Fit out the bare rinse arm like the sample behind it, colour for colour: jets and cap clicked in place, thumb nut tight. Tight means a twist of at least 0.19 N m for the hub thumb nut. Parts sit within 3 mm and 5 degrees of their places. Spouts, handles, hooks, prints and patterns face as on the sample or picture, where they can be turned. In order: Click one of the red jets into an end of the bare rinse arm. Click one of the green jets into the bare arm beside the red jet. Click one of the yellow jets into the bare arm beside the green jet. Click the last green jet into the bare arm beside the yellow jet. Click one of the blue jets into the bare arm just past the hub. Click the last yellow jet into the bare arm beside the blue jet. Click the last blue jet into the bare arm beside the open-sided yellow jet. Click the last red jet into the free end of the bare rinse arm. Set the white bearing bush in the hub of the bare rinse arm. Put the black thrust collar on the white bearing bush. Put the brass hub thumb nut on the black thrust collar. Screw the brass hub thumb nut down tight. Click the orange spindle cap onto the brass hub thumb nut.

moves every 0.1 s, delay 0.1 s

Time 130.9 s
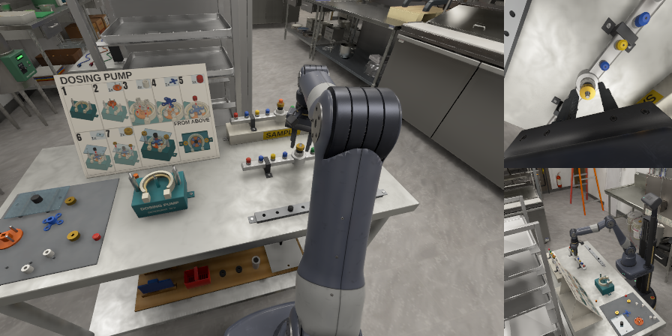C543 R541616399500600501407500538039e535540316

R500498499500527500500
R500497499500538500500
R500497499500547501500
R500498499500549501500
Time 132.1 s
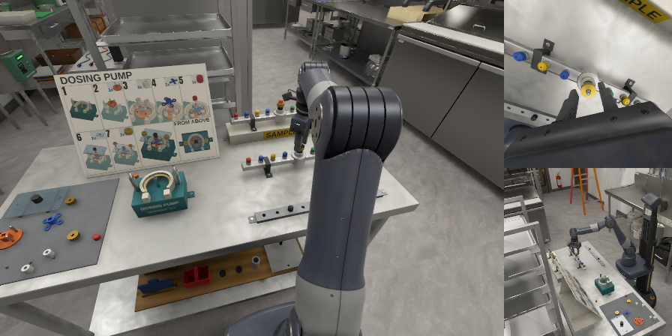C543 R541614399501600501561499579039e535540315

R486484497500503500500
R470485495501494501500
R455492494501491502489
R446498493502490502500
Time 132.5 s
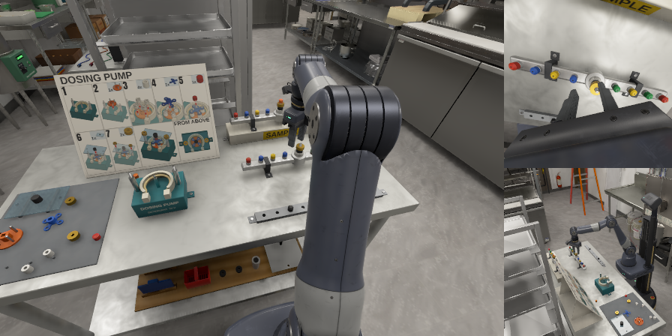C543 R534609398500600501570499572039e532538313

R445501492503490503500
R446503492503491504500
R445504493503491505500
R445503493503491505500
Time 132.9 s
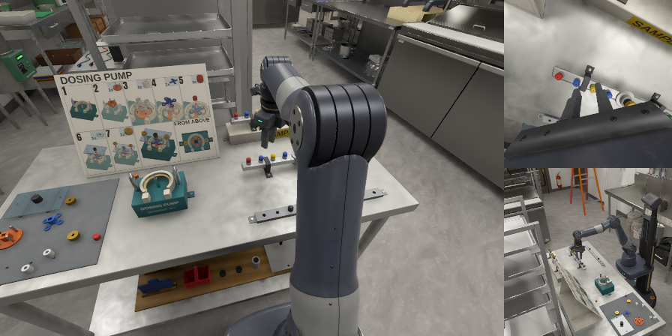C543 R510610395495600504559499581028e525536310

R446503492503491505500
R446504492502492505500
R446504493502492505500
R444503493503492506500
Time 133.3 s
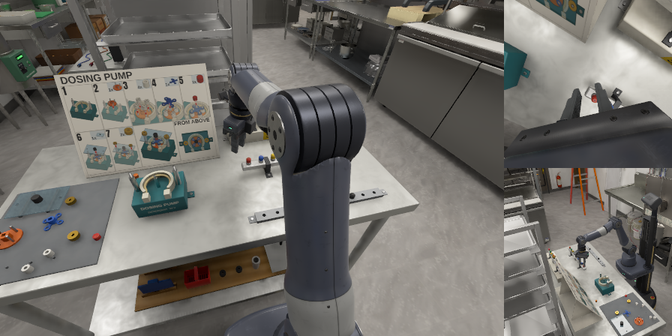C543 R486611392488599507547499588028e518537308

R445503492503492506500
R446503492502493505500
R446503492502493505500
R446504492502493506500
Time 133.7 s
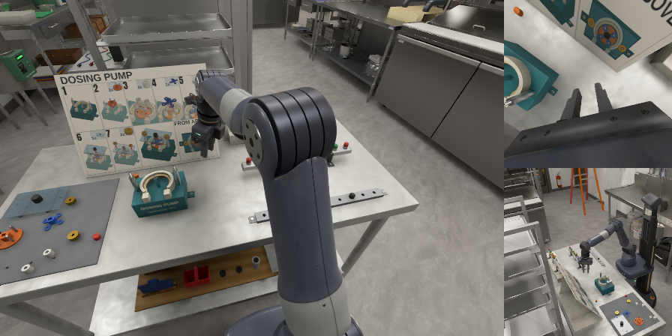C543 R461613388480598509537499593028e511539309

R447503492501494506500
R446504492501494506500
R446505492502494506500
R447507493502495505500
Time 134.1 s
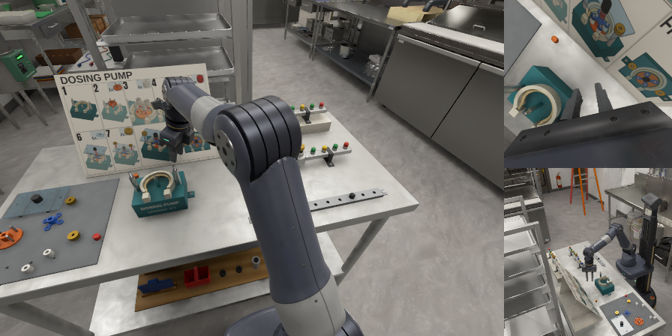C543 R437615385471595508527500596028e501543312

R448509493501495505500
R451513493501495505500
R455515493501496504500
R466514494500497503500
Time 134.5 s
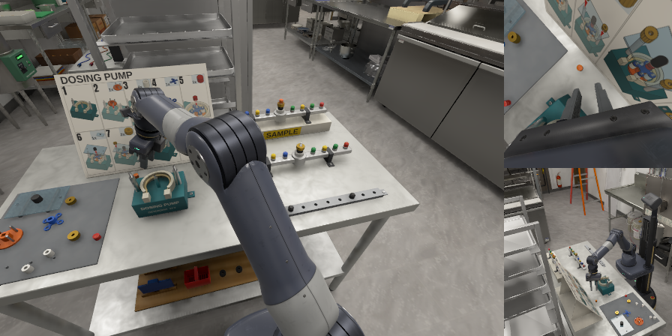C543 R414620382464593508519500598028e490551315

R480510496500498501500
R491505498
R496501498500499501500
hold
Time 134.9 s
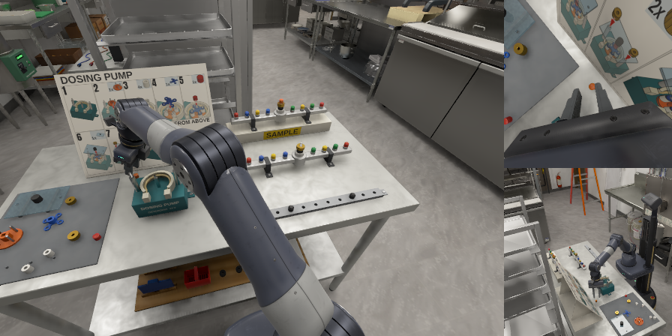C543 R403625380462592507516500599028e484557317

R501499500
hold
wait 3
R502498499
hold
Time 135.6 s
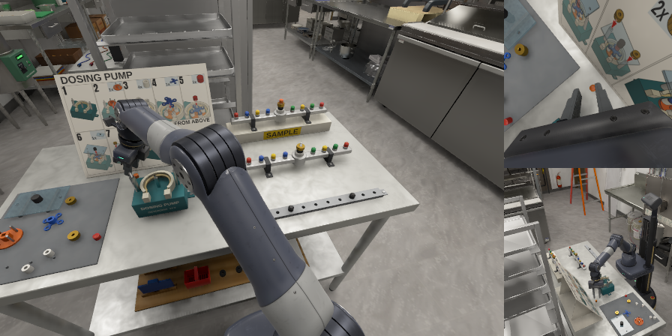C543 R402625380461592506516500599028e484557317

R502498500
hold
hold
hold
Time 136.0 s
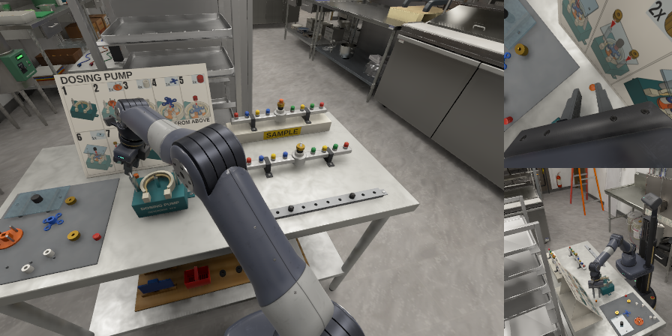C543 R402625380461592506516500599028e484557317

R500504501
R499509503
R498513504
R498515504
R499514502501501500500
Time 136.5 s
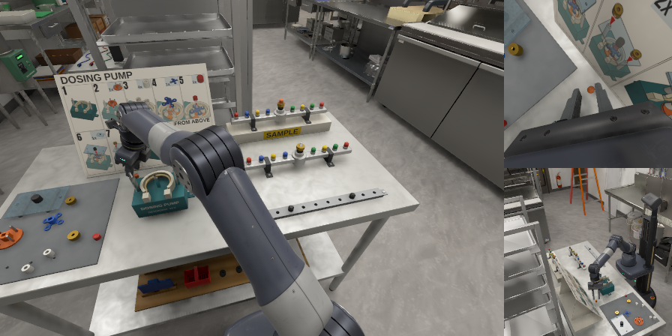C543 R402629381461592506516500599028e483559318

R500509501
R501504500500500500500
hold
R501499499
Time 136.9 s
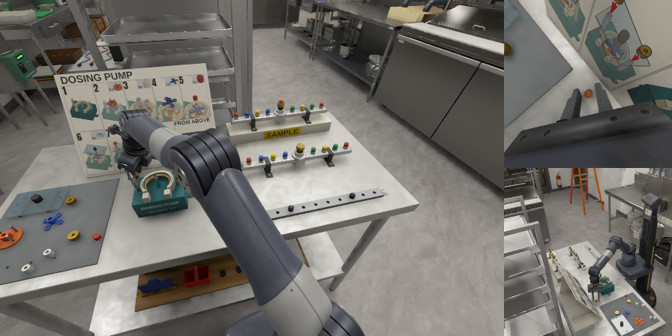C543 R401633382462592507516500599028e482561319

R501498499500500500472
hold
hold
hold
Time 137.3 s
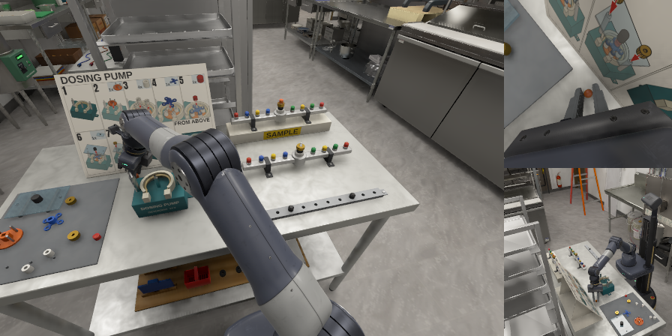C543 R401633382462592506516500599015e482561319

hold
hold
R502489499
R506477499500501500500
R516466501500503500500
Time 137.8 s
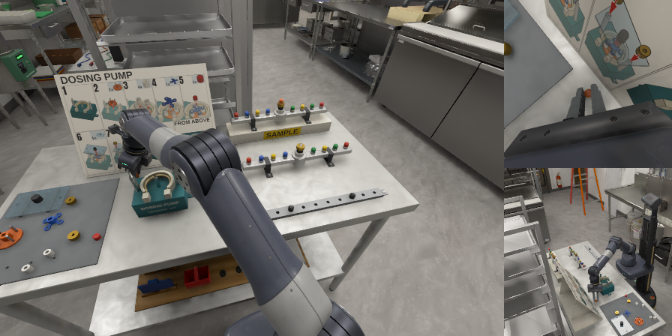C543 R401632382462592506516500599014e482561319

R528462502500504500500
R540469503500506500500
R548479504500509500500
R552488504500510500500
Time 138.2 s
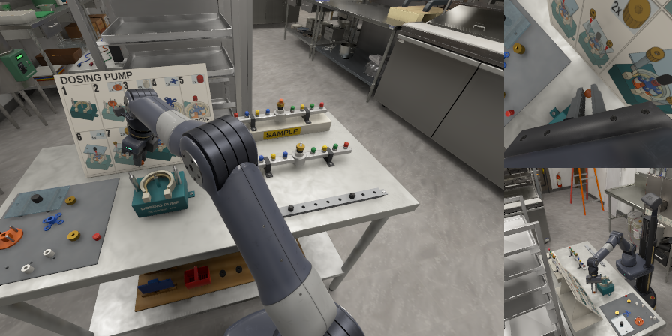C543 R412618383462592509523500597014e490551315

R554492504500510500500
R555494504500511500500
R555494505500512499500
R554494505500512499500
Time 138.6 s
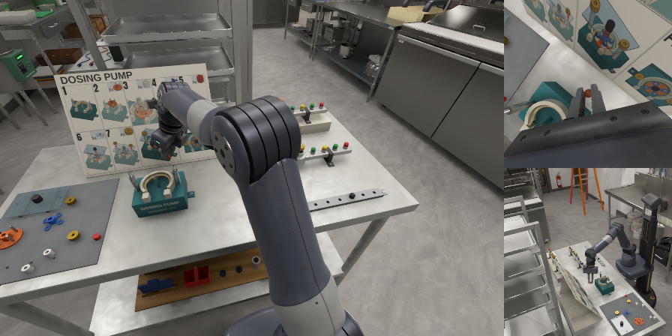C543 R435614386463592515538500592014e504541309

R554494505500512500500
R554494505500512500500
R553494504500513499500
R554494505500514499500
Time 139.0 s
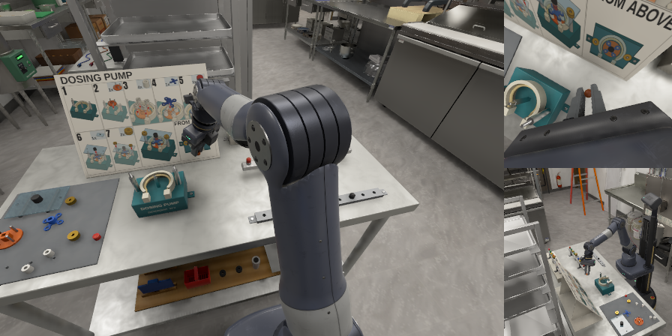C543 R459612388467592521554500584014e514535303

R555494505500514500500
R555494505500514500500
R555494504500514499500
R554494504500515499500
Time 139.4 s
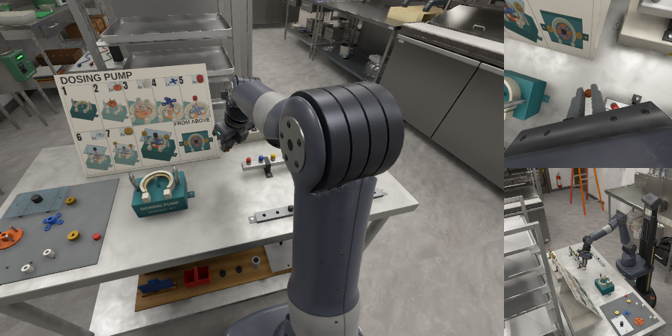C543 R483609391472592528571500570014e523531297

R553494505500515500500
R555494505500515500500
R554495504500515499500
R555496504500515499500
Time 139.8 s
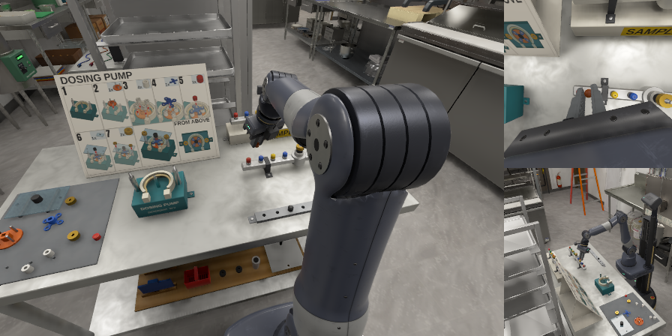C543 R506607393479592533585500553014e528530293

R555497505500515500500
R551499504500514500500
R547501504500512499500
R536502503500509499500
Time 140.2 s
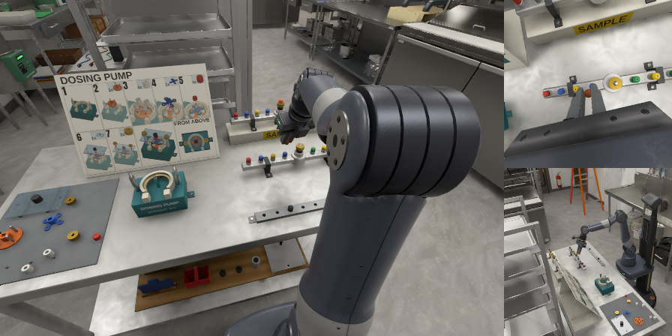C543 R530606395487592537595500532014e533529292

R524502502500506500500
R512501500
R505501500500501499500
R501500500
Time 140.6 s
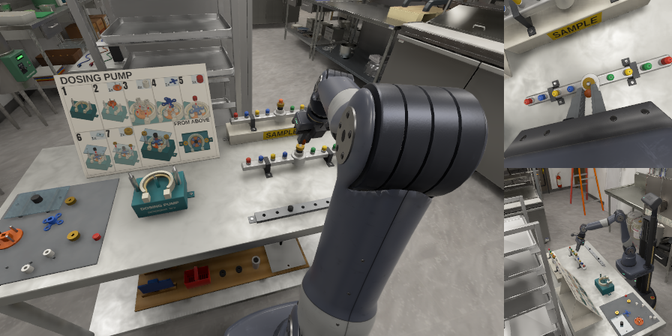C543 R542607396491592538597500523014e535530293

hold
hold
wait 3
R499500499
hold
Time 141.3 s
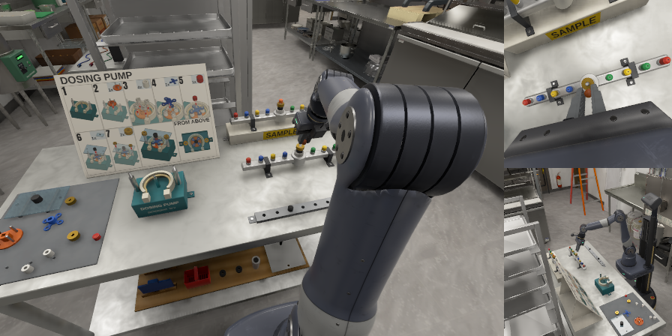C543 R542607396492592538597499523014e535530293

hold
R500500500
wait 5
R499500505
R499501509500500501500
R499504509
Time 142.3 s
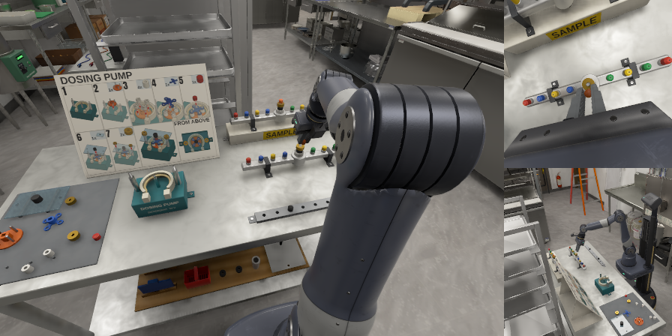C543 R541607397492592538597499523014e535530294

R499505507
R499505504501500500500
R500505501
R500506499
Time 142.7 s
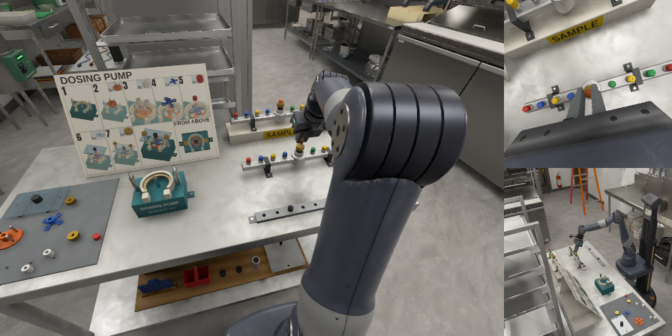C543 R541609400491592538597500523014e535531297

R501507499
R501509499
R500512499
R500516499
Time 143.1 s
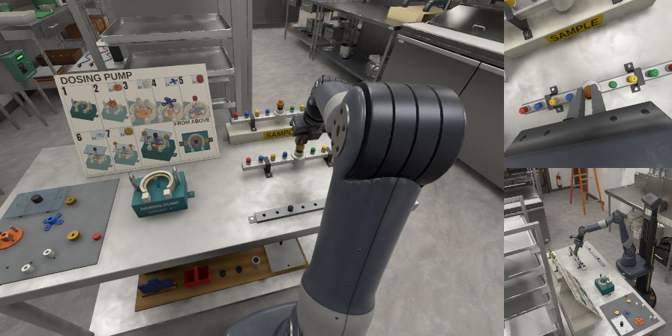C543 R541611400491591539597500523014e535531298

R500517499
R500511499
R500504499
R500503499
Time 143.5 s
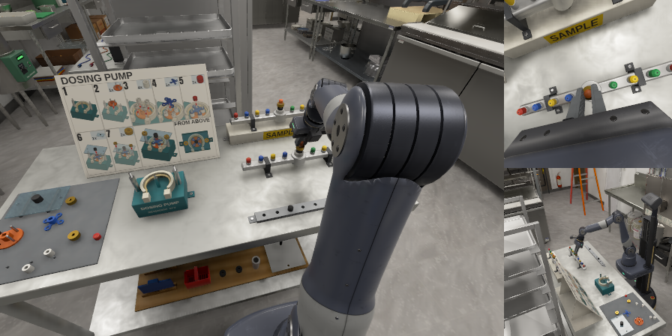C543 R541612401491591540597500523014e535531298

hold
hold
R500501499
R500500499499500500510
R500500499499500500507
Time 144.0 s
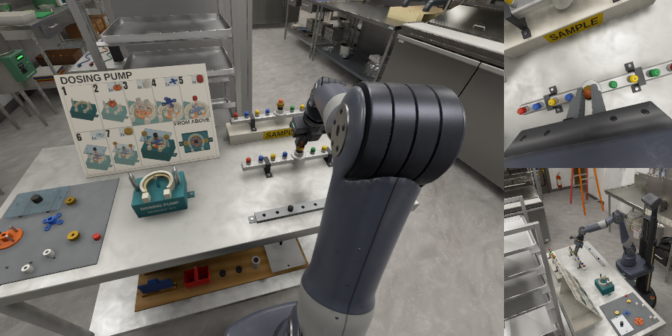C543 R541612400491592539597500523014e535531298

hold
hold
R501498500
R501494500
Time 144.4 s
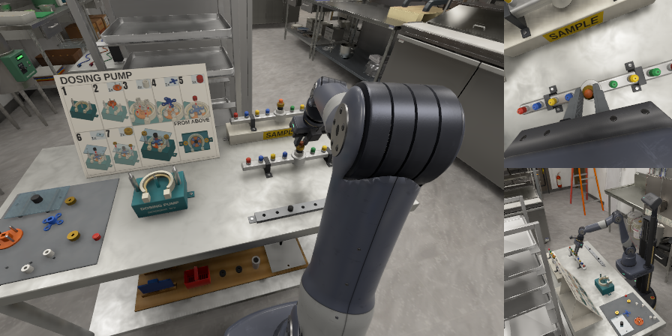C543 R541612400491592538597500523021e535531298

R500490500
R500489501
R499490502
R500494502
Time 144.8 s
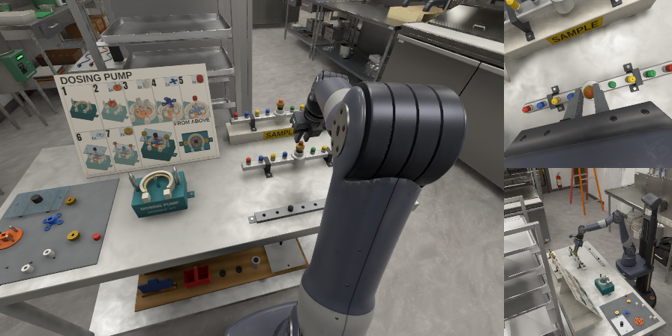C543 R541608401491592538597500523021e535531298

R500498500
hold
R500499499500500500479
hold
hold
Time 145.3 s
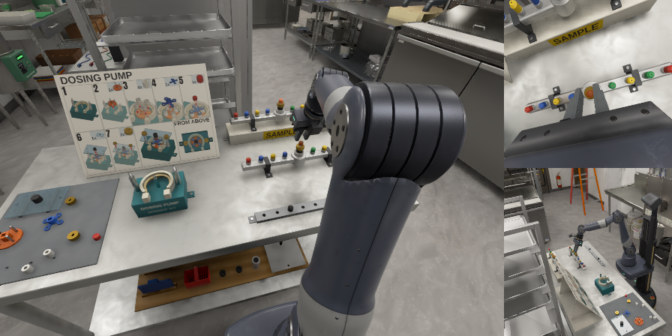C543 R541607401491592538597500523017e535531298

hold
R500501500
R500503500
R500506500
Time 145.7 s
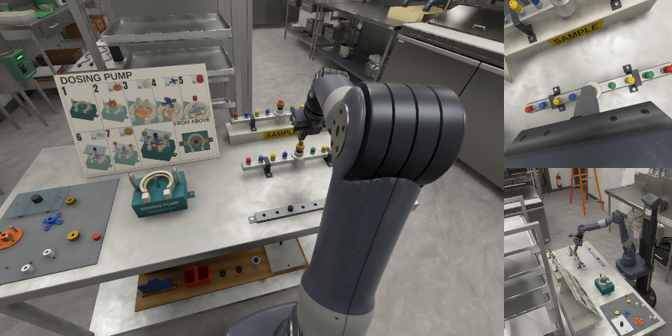C543 R541607401491592538597500523000e535531298

R501509499
R501514499
R500519499
R500523499
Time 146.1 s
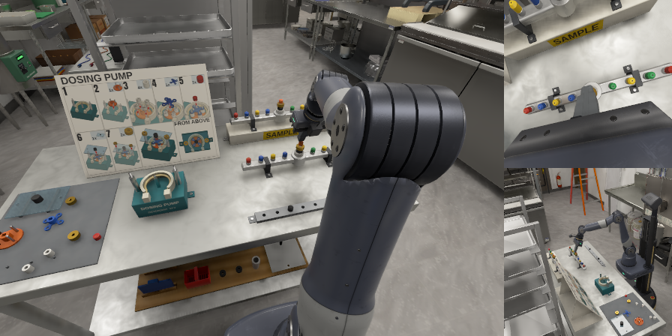C543 R541608402491591540597500523000e535531298

R500524499
R501522499
R501516499
R501509499
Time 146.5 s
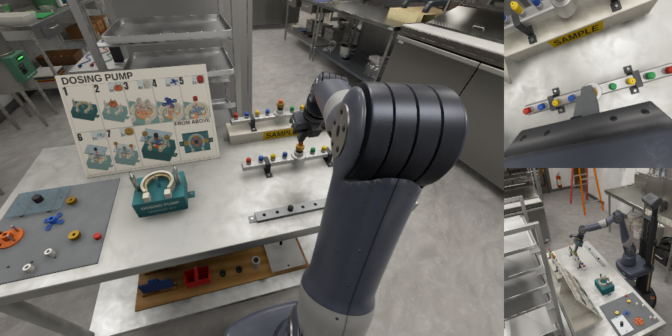C543 R541608402491591541597499523000e535531298

R501502499
R501497499
R501496499
R500497500
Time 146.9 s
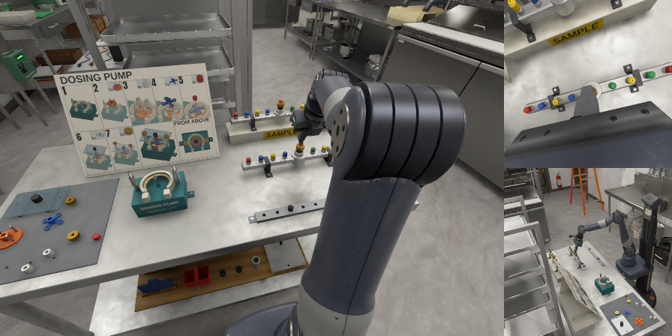C543 R541608401491592538597500523000e535531298

hold
hold
R501492496
R502483491
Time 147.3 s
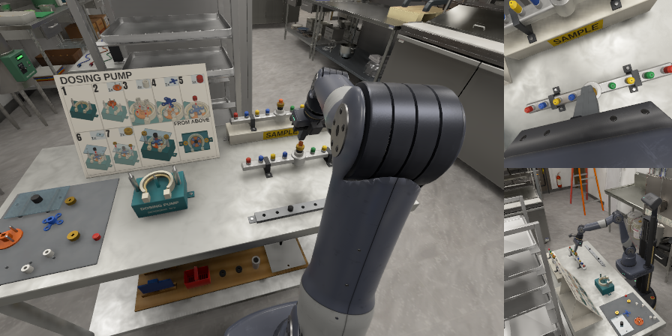C543 R541607401491592538597500523000e535531298

R502473483501501501500
R500468477502501501540
R498468470503500500540
R497472466504500501540
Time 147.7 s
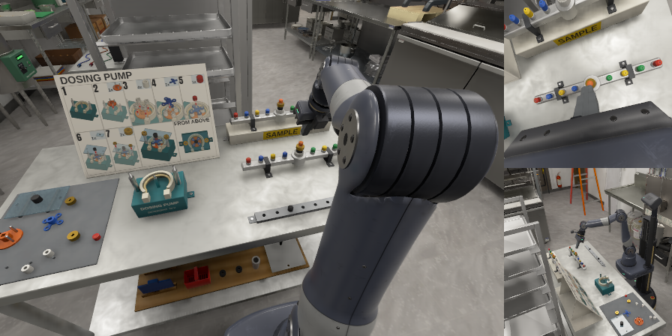C543 R541597395491591540598501522000e534529289

R496475464504500501540
R495479466503500501540
R496486475502500501534
R498491484
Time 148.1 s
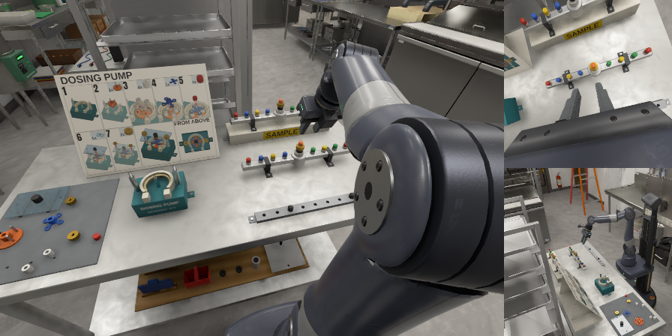C543 R539586380490589545598500522035e532526271

R499495493500499500500
hold
R500500500500500500500
hold
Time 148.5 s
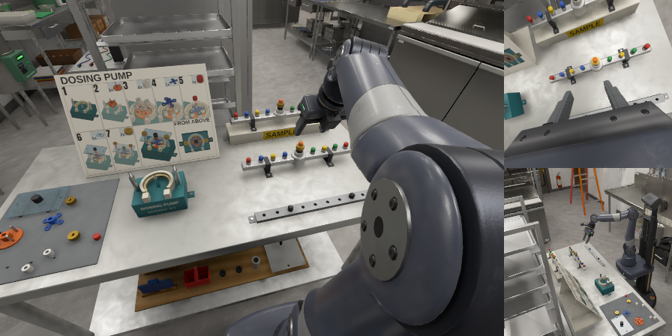C543 R539583376489588546597500523060e531526266

hold
hold
hold
hold
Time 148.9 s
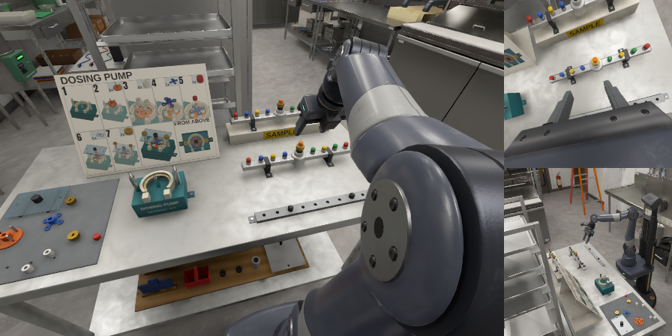C543 R539583375489588546597500522060e531526266

hold
hold
hold
hold
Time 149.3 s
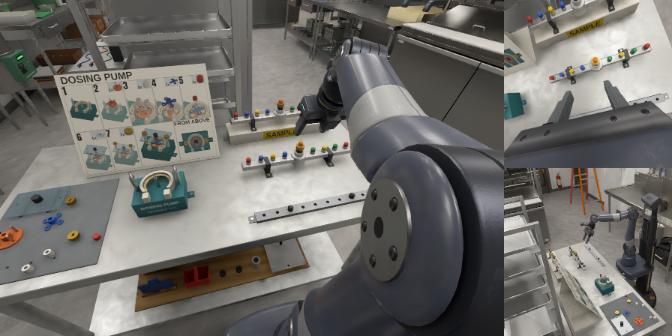C543 R539583375489588546597500522060e531526266

done
